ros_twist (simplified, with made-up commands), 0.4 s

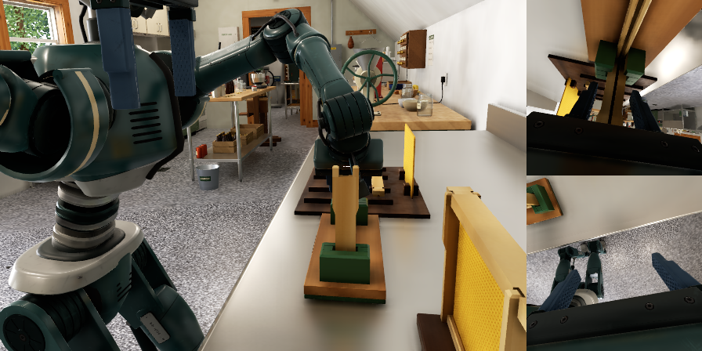R 298 -353 1206, -1 1 -100, -1 -100 -1, 110. L 456 76 995, 0 71 -71, -100 0 1, 50. Base. Camera 478 -732 1224, -22 94 -25, 98 21 -4

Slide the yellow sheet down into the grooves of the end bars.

right_twist: {linear: {x: 0.000, y: 0.000, z: 0.000}, angular: {x: 0.00, y: 0.00, z: 0.00}}
right_gripper: {position: 0.110}
left_twist: {linear: {x: 0.000, y: -0.013, z: 0.017}, angular: {x: 0.00, y: 0.00, z: 0.00}}
left_gripper: {position: 0.050}
cmd_vel: {linear: {x: 0.000, y: 0.000}, angular: {z: 0.000}}
